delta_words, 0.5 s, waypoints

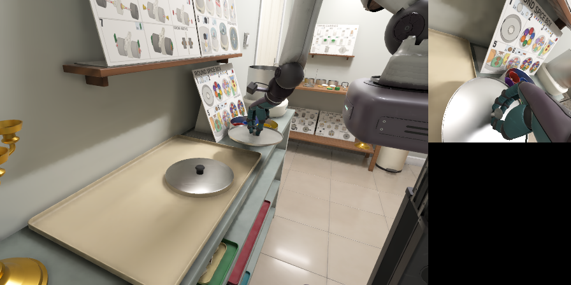R 159 296 799, 0 100 0, -38 1 92, 11, tips 15 33 124, 25 59 125, 6 60 125, -10 43 56, -22 42 51. Base. Camera 400, 2 40 92, 100 -4 0

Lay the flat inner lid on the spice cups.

R right 44 up 10 away 60 cw 2 close 11t502520493i498490496m499491496r500500500l500500500 B500499500
